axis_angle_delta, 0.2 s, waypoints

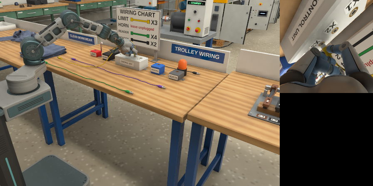R 843 -144 959, 79 -11 -60, 60 -7 80, 0, tips 0 21 129, 13 0 155, 0 -19 96, -14 0 156. Base. Camera -477 -1098 1468, 73 50 -46, 57 -82 0

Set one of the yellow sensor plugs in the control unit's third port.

position: 0.0 0.0 -0.5; rotation: 0.33 0.94 -0.04 0.4; thumb: 0.0 0.7 -0.8; index: -0.9 0.0 -0.7; middle: 0.0 -0.5 0.3; ring: 0.8 0.0 -0.7
